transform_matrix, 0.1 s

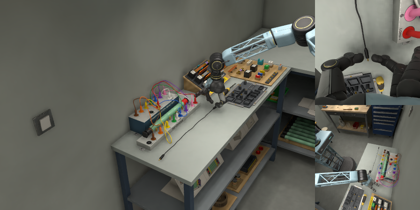R 785 -265 31, 4 -3 -100, 93 -36 5, 19, tips 0 -22 158, 30 125 157, 0 20 160, -30 123 158. Base. Camera 131 1331 1099, 47 -71 -52, -86 -51 -7
matrix: 0.357 0.933 0.044 0.785 0.934 -0.356 -0.027 -0.265 -0.010 0.050 -0.999 0.031; gripper: 0.019; thumb: 0.000 -0.022 0.158; index: 0.030 0.125 0.157; middle: 0.000 0.020 0.160; ring: -0.030 0.123 0.158
base: 0.000 0.000 0.000

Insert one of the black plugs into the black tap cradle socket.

matrix: 0.356 0.933 0.046 0.785 0.934 -0.355 -0.028 -0.265 -0.009 0.053 -0.999 0.012; gripper: 0.018; middle: 0.000 0.021 0.160; ring: -0.030 0.125 0.157
